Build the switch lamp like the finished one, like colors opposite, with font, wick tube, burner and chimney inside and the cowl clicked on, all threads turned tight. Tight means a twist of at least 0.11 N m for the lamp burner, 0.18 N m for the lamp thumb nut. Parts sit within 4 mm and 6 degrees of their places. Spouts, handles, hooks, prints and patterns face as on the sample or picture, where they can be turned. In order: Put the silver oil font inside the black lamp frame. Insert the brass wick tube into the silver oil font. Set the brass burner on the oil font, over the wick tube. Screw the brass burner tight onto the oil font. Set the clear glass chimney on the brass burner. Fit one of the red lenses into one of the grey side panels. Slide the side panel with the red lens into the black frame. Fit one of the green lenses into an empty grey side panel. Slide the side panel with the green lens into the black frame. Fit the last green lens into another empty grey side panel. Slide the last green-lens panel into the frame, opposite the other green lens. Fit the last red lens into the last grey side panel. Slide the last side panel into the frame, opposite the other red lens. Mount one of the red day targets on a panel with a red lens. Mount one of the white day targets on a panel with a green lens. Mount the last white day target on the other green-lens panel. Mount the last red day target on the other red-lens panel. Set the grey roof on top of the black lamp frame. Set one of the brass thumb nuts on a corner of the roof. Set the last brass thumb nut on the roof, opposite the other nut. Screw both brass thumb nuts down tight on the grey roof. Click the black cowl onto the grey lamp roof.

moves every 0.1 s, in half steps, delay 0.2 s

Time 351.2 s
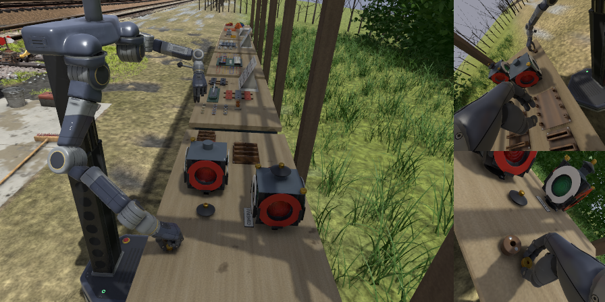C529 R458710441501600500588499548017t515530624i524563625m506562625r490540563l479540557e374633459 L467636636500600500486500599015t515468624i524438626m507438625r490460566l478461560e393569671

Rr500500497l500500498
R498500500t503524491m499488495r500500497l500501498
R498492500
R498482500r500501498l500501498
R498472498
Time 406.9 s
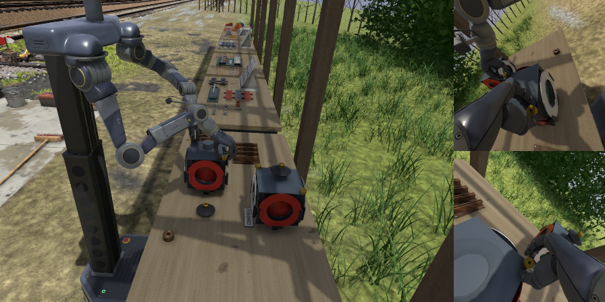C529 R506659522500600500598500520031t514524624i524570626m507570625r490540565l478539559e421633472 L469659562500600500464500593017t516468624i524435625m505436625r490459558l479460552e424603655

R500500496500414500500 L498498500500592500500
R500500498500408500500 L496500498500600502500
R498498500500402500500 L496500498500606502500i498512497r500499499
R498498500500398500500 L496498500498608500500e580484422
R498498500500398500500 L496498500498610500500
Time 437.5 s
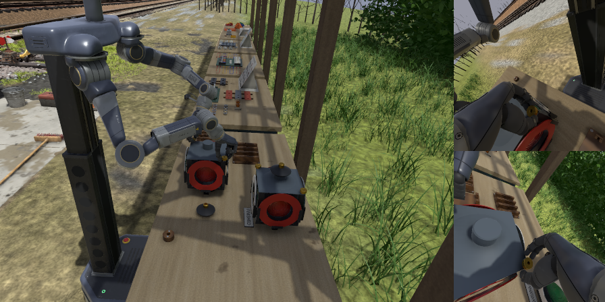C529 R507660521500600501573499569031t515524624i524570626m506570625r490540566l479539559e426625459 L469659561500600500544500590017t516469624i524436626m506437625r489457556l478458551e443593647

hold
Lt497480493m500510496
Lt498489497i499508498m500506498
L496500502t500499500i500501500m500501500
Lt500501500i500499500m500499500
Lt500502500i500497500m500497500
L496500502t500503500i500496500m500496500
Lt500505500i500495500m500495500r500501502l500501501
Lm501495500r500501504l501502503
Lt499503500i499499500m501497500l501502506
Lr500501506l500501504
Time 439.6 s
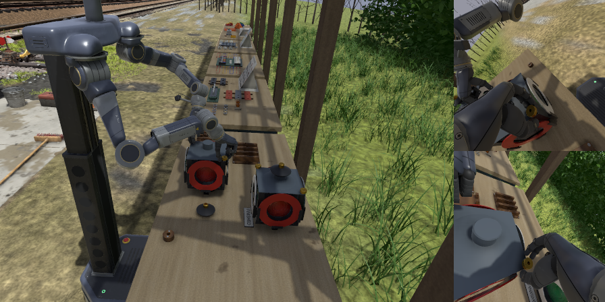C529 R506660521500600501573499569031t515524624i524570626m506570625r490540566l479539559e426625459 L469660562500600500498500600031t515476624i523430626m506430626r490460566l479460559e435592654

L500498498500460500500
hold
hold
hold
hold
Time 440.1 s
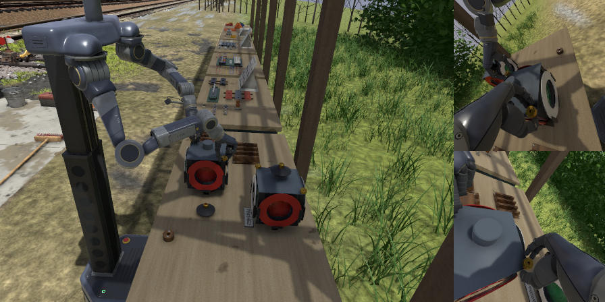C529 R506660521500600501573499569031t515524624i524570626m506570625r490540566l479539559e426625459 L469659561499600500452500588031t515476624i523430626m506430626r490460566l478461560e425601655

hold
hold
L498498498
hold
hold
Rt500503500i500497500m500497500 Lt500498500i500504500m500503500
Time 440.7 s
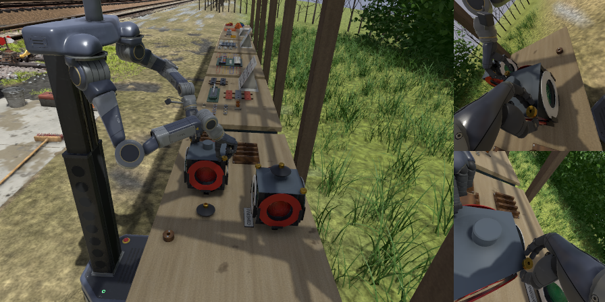C529 R506660521500600501573499569031t515524624i524570626m506570625r490540566l479539559e426625459 L469659561500600500452500588031t515476624i523430626m506430626r490460566l478461560e425601655

Rt500511500i500489500m500489500 Lt500489500i500507500m500506500
Rt501509498i500495499m500496499r500500499
Rt500501500i500497500m500498500r500499500 Lt500495500i500507500m500506500
Rt500506498i499496499m500496498 Lt500496499i500505499m500503499
Rt502522493i498487496m499487495r500500498l500501498 Lt502479492i498513496m500511495r500500498l501499498
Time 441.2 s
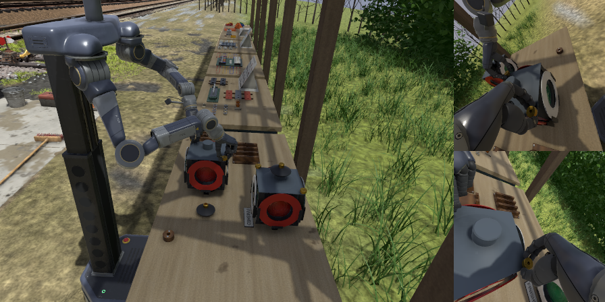C529 R506660521500600501573499569020t515529624i524563625m506565626r490540566l479539559e426625459 L469659561499600500452500588020t515470625i524435626m506435626r490460566l478461560e425601655

Rt504537484i497480493m499480491r500500497l501500497 Lt504463483i497519492m499518491r500500497
Rt505541480i497479492m499478490r500500497l501500497 Lt506457477i496522490m499520489l501499497
Rt503533485i497485494m500483492r500500497l501501497 Lt505459478r500500497
Rt502530488i497488495m500484493r500500497l501500497 Lt505459478i497524490m499521490r500500497l501500498
Rr500500497l500500498 Ll500500498
Rt502530487i498487495r500500497l500500498 Lr500500497l500500498
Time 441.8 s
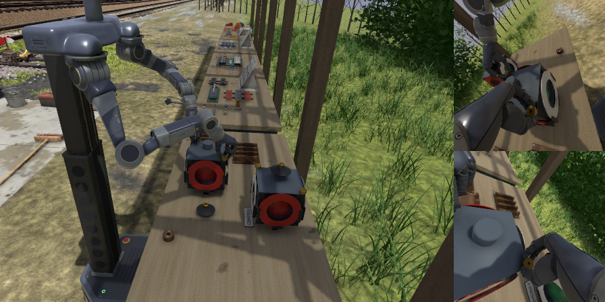C529 R506660521500600501573499569015t516531624i524559625m506563625r490540563l479539556e426625459 L469660561499600500452500588017t516468624i522437626m507437625r490460563l479460557e425601655

Rt503533485i498485494m498482492l500500498 Lt505462480i492518492m497520490l500500498
Rt502529488i498488495m498485493r500501497l500501498 L496498498t504467485i491513495m497518492r500499497l500499498
Rt502530487i497487495m499484493 Lt504471488i492511496m497516493r500499497l500499498
Rt502533485i496485494m500482491 Lt505473489m497515494l500499498
Rt502534484m500481491r499501499l500501499 Lt505474490i496512496r500499498l500499498
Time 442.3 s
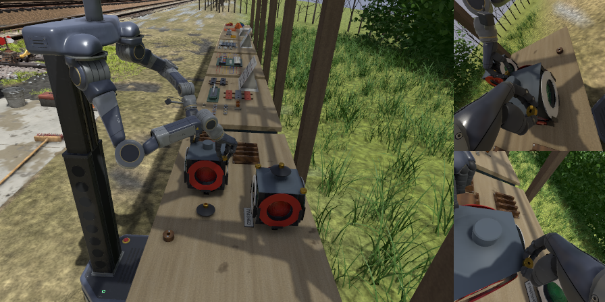C529 R506660521500600501573499569015t516531624i525559625m505563625r491540558l479540553e426625459 L469660562500600500452500588015t515468624i527440625m508435626r490460559l478460553e425601655

R498498498500508500500t501528488i497488495m499484493 L500498500500508498500t505475490i496512495
R498498498500520500500r499501499l500501499 L502498500500518498500t506473489i496513495m500516493r500498499
R498498500500526500500t502532486i498485494m499482492r500502499 L502498500500524500500t506471487i496515494m500517492
R498498498500526500500t504537483i497483493m500479490 L502498500500526500500t506466484i496518493m500519491
R498498498500526500500t506540479i497482492m500477488 L500498498500526500500t505464483i495520492m500520490
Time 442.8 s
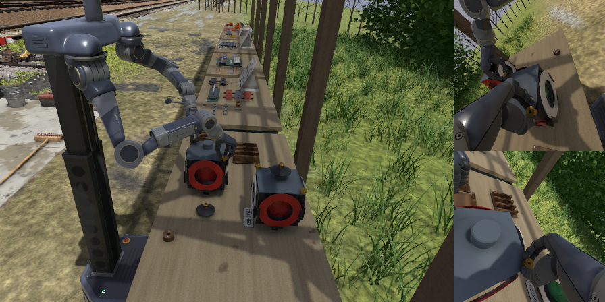C529 R506660522500600501577499564016t515531624i523560625m505564626r490541556l478541551e425626460 L468659561500600499458500591016t515468624i525439625m505436626r490458556l478458551e426599656

R498498498500528500500t506539480i496483493 L500498498500526500500t504462481i495521491m500520490
R500498496500528500500t508538481i497484493m499477488 L498498498500526498500t502464482i495520492m501518491
R500498496500528500500i497485494 L500498498500526498500t500471488i497517494m502514494
R500498496500528500500 L500498498502526500500t499472488
R500498496500526500500t510535483i497486494m504479489 L500498500502526500500t497473489i498516494m500514494e520492490
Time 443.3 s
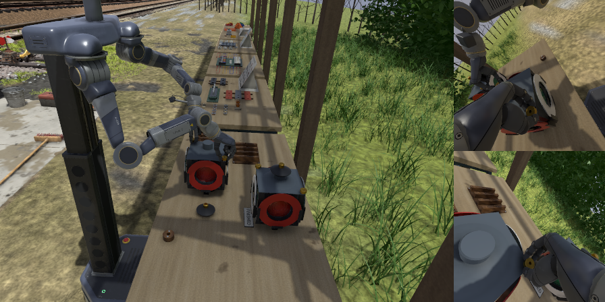C529 R506660522500600501590499543013t511532623i523558624m501563625r490543556l478541551e423629463 L469659562500600499482501598014t519467624i524438626m503438625r490457556l478458551e431594655

R500498496500526500500t510534484i497487494 L500498500500526500500t497471487i498517493m500515493
R500498496498528500500t511532486i496488495m503480490 L498498498500526500500t496469486i497518493
R498498498498528500500t511531487i496489495m500481491 L498498498500524500500t496468485m500516492
R498498498500528500500t512530487 L498498498500526500500t495467485i496518493
R498498496500528502500t513529488m498479491e512496508 L500498498500526500500t495466484i497519493m500517492
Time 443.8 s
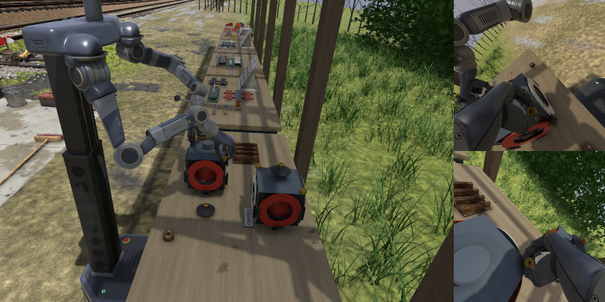C529 R506660522501600501598499520014t509532623i525557624m507565626r490543556l478541551e422631467 L469659561500600500506500600015t521468624i524438626m505438625r490457556l478458551e436594653

R500498494500528502500t514530488m498478490 L500498498502526500500t495465483i498520492
R500500492500528500500t510530487m498476489 L500498498502526498500t494465483
R498500490500528500500t501526488i497490496m499474487 L500498498500526498500m501517491
R494498488498528502500t495520490i498489496m501479491 L498498498500526500500t492467484i496519492e522494484
R488500492498528502500t495513493m502482492 L498498496502526500500t491469485m501518491
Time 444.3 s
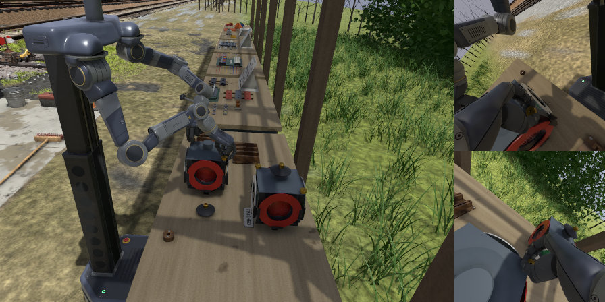C529 R507660523501600501600499496000t524545620i523553623m504564626r490543556l478541551e424631471 L469659562500600500530501595014t521467624i525438626m504438625r490457556l478458551e440594649

R486502492500528502500t494511494m501483492 L498498496502518498500t491470486i495517494
R486502492500528504500t493508497i498488496m500484493
R486502494500528504500t492501500i498491497m500487495 Lt490469485
R486502494498526502500t491497502i499493498m500489496 L500498496t489470485m500517492
R486504494498518502500t491493503i499495498m499491496 Lt489471486i496516493m500517493
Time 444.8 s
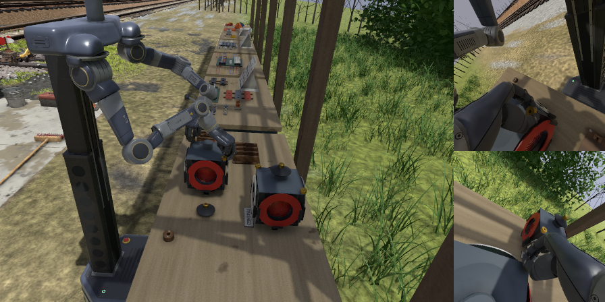C529 R508659523502600501596499471000t525550618i524557625m506562626r490543556l478541551e428631475 L469660562499600500546501589014t521466624i525439626m505436625r490457556l478458551e443594647

Rt491491504i499496499m498492497 Lt488471487m500516493
R486506492500504504500t491490504i499497499l500500501 Lt488472487i497515494m501517492
Rt490489504m499493497r500500502 Lt488471486i497515494m501518492
Rt490489504i500497499r500499502 Lt490473488i497513495m501516493
R490506498t490487505i500500499m500496498r500498502l500500501 Lt495488496i498505498m499507497
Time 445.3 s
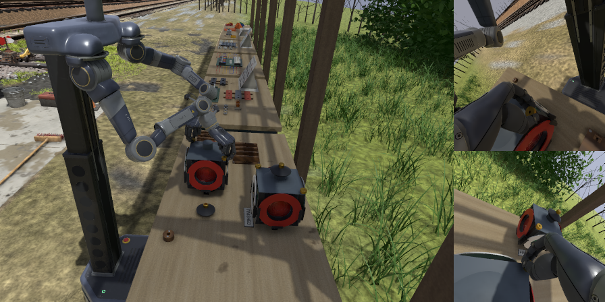C529 R508659523502600501591498459000t525548619i524558626m506563627r490543556l478541551e430630477 L468660562499600500546501589014t519467624i524440625m505436625r490457556l478458551e443594646

R494506502t489481505i500507500m500502498r500499504l500500503 Lt501500500i499499500m499500500
R496504502t490476505i500512500m500507499r500499504l501498506 Lt500501500i500498500m499498500
R492502502t491475504i500511500m500508499l501499504 L500496496500498500500t500502500i500497500m500497500
R490500498t490476503r500498504l500499502 L500498498500466500500t498503500i500497500m500496500
R496490498l500500502 L500500498502426500500t496507500i499493500m500494500r500501504l500501503e453498541
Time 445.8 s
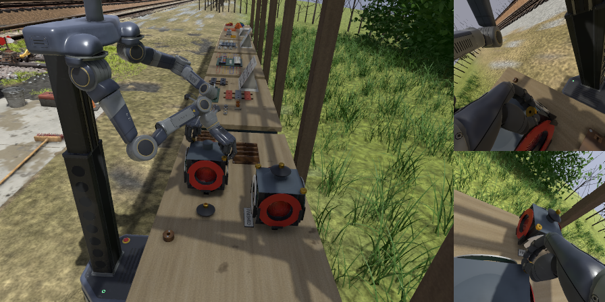C529 R509658523502600501591499458007t523542621i524564625m506565625r490541561l478541555e431629478 L469659562500600500546500589018t521469625i525437626m505435626r490457556l478458551e443594646

R496486500t499498500r500499503 L496500500502410500500t495507500m501497500
R496486502t501503500 L494500502500414500500t496505500i499496500r500502507l501502506e445512533
R496490498r500501501l500500501 L494500500500418500500t498501500i500499500l501501503e440538523
R492496494r500501501 L496498498500418500500t499499500r500499503l500500503
R486500490500496500500 L496498496500420498500r500500502l500500502e438574489
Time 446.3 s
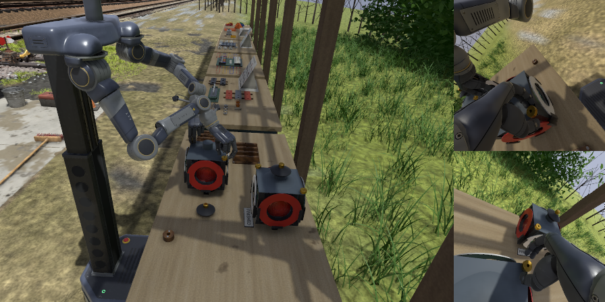C529 R508657523501600501591500458035t514521624i524570625m506571625r490539565l478540558e432628478 L469660562500600501488499599033t516477625i524430626m506429626r490458560l478460554e433594654

R488500490500468500500l501499501e481506474 L498498496500444498500r500500502
R494500494500434500500e471506455 L500498498500476500500
R498498496500416500500 Lr500501501l500500501
R498500498500410500500 Lr500501501
R498500498500410500500
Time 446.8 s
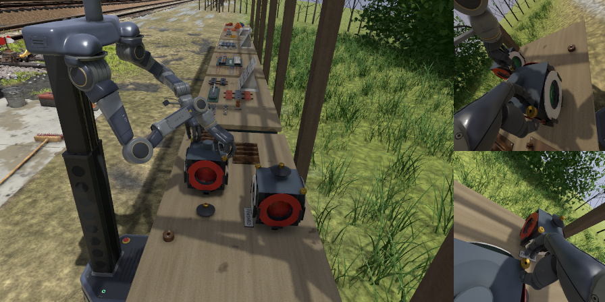C529 R506656522500600500598500482033t514523624i524570625m506571625r490540566l479539560e427630472 L468659561500600499438500578032t516476625i524430626m506430626r490459565l478460558e420608653

R498498498500410500500e507474452 Ll501501501
R498498498500410500500
R498498498502412500500
R500504498502440498500
R500512500
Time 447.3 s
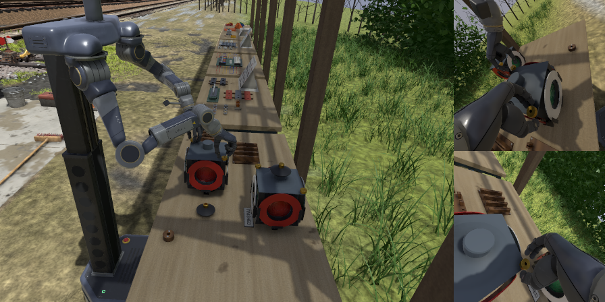C529 R506656521500600499579501561033t514523624i524570625m506571625r490540566l479539560e426626460 L469659561500600500438500578032t516476625i524430626m506430626r490460566l479461560e420608653

R496518502500496500500
R496514500
R496508500
hold
hold
